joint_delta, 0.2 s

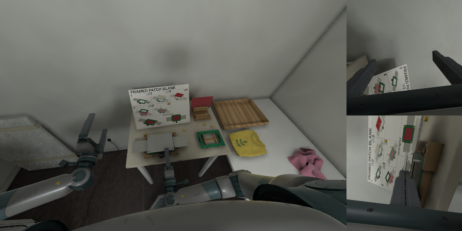R joints 16 17 -97 98 -73 -93 11, 431 -9 143, 100 0 -4, -4 0 -100, 0. L joints 21 66 -74 134 -58 -73 16, 532 327 351, 100 1 0, 0 0 100, 128. Torso joints 937. Base. Head -8 51. Camera 129 -8 856, 63 -9 -78, -14 -99 0

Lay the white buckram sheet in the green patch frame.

R500498502486501505511499 B500500500
